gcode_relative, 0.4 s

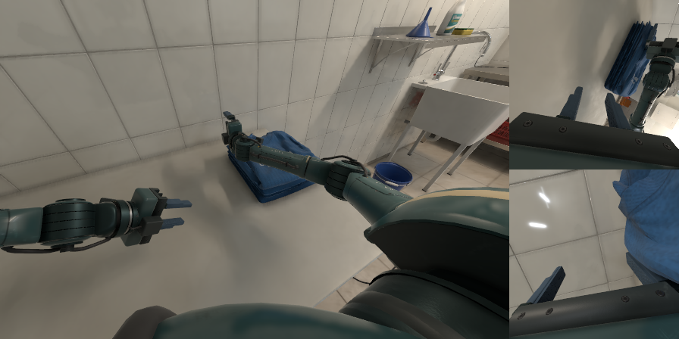R 749 -262 949, 99 -11 -12, -12 0 -99, 110. L 442 -10 914, 26 -72 -64, 21 -61 77, 41. Base. Head -28 40. Camera 104 -40 1296, 68 -36 -64, -47 -88 0

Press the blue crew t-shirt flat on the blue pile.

T1 G91 G1 X-8.8 Y17.9 Z24.5 A0.0 B0.6 C0.0 S109.8
